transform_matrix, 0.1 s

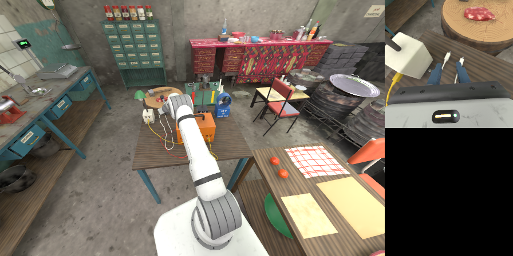R 909 -27 72, 72 16 -68, 25 -97 3, 34. Base. Camera -2 116 757, 64 -30 -70, -42 -91 0
matrix: 0.654 0.245 0.716 0.909 0.186 -0.969 0.162 -0.027 0.733 0.027 -0.679 0.072; gripper: 0.034
base: 0.000 0.000 0.000

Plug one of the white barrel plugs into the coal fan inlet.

matrix: 0.660 0.194 0.726 0.915 0.131 -0.981 0.143 -0.020 0.740 0.001 -0.673 0.065
